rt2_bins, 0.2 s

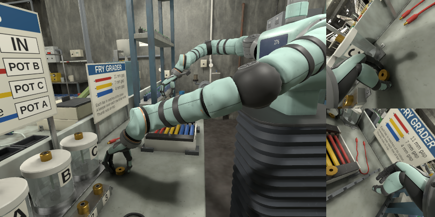R 488 -226 1043, 0 0 -100, 98 19 0, 16, tips 13 25 105, 18 53 105, 3 54 105. L 637 238 896, 0 0 -100, -99 16 0, 41, tips 13 -12 105, 18 -67 106, 3 -66 106. Base. Camera 460 731 1229, 6 -96 -26, -100 -5 -4

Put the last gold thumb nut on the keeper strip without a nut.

0 128 128 128 128 128 128 170 128 122 128 128 134 128 128 134 128 128 128 128 128 128 128 154 128 124 128 128 132 128 128 133 128 128 128 128
